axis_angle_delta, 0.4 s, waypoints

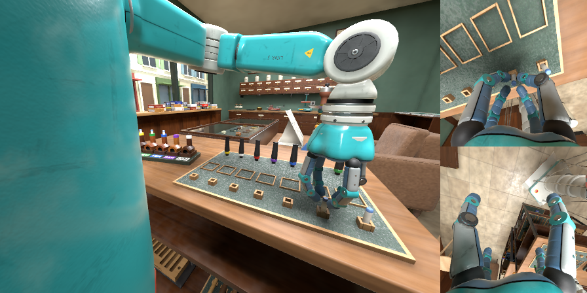R 341 -299 1128, 0 1 -100, 0 100 1, 126, tips 0 -73 123, 72 0 123, 0 72 123, -72 0 123. L 402 171 909, 0 -1 -100, 80 -60 0, 20, tips 0 17 124, 16 0 124, 0 -16 123, -16 0 123. Base. Head 58 16. Camera 126 79 1065, 50 82 -28, 85 -53 0

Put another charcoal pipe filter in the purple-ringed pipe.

right position: 0.0 0.0 0.0
left position: 0.1 0.0 -0.5; rotation: -0.08 -0.96 0.26 0.1; gripper: 2.0; index: -0.1 0.0 0.0; middle: 0.0 0.0 0.0; ring: 0.0 0.0 0.0
base: 0.0 0.0 0.0
